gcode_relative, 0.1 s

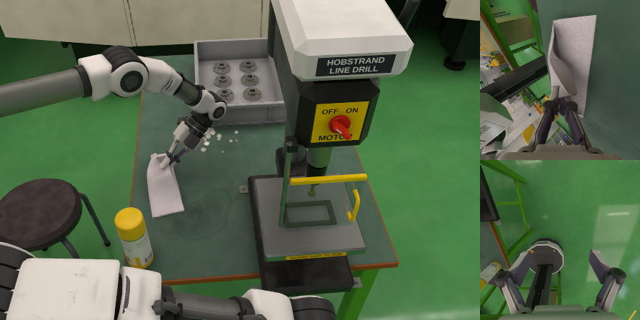R 680 -248 1047, 0 0 -100, 0 -100 0, 96. L 457 464 790, -65 -42 -63, 71 -4 -70, 2. Camera 592 -428 1732, 6 69 -72, 100 -9 0

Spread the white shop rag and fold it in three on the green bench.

T2 G91 G1 X-0.6 Y1.0 Z-4.1 A-0.1 B0.0 C0.3 S0.0
